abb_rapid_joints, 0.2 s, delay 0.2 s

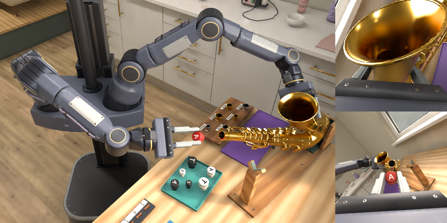R joints -35 76 14 50 70 46 102, 468 410 289, -16 98 -10, 84 8 -54, 28. L joints 81 36 -2 56 55 59 35, 299 816 200, 75 19 -63, -31 -74 -59, 85. Torso joints 523. Camera 1093 316 927, -76 2 -65, 2 100 0
T_ROB_R: MoveAbsJ [-34.9,76.1,14.0,50.0,70.2,46.0,101.6], vmax, fine, tool0;
T_ROB_R: g_MoveTo 28.4;
T_ROB_L: MoveAbsJ [81.4,36.4,-1.6,55.6,54.8,59.3,35.3], vmax, fine, tool0;
T_ROB_L: g_MoveTo 85.1;
Set_torso [523.1];

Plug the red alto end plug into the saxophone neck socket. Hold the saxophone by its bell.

T_ROB_R: MoveAbsJ [-32.4,79.5,22.6,50.9,79.2,40.5,88.1], vmax, fine, tool0;
T_ROB_R: g_MoveTo 0.0;
T_ROB_L: MoveAbsJ [81.8,36.0,-1.4,55.7,55.4,59.9,35.3], vmax, fine, tool0;
T_ROB_L: g_MoveTo 75.8;
